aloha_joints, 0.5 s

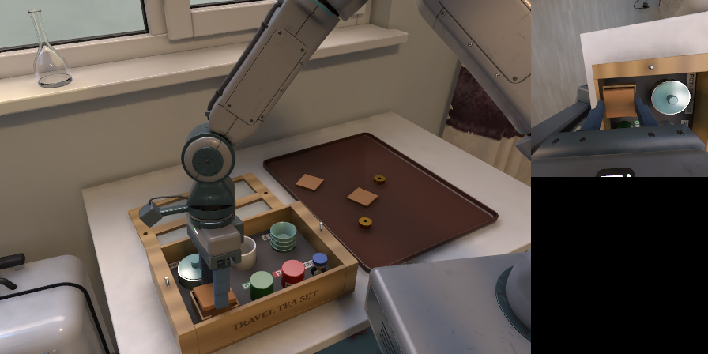R joints -35 46 38 111 -26 35 -23, 225 442 89, -20 6 -98, 93 33 -17, 53. Torso joints 533. Base. Camera -236 413 594, 83 -10 -55, -12 -99 -1
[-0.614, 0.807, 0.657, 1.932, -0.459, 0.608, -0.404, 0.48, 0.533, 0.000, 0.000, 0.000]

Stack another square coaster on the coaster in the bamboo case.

[-0.715, 0.787, 0.575, 1.930, -0.511, 0.604, -0.321, 0.39, 0.533, 0.000, 0.000, 0.000]
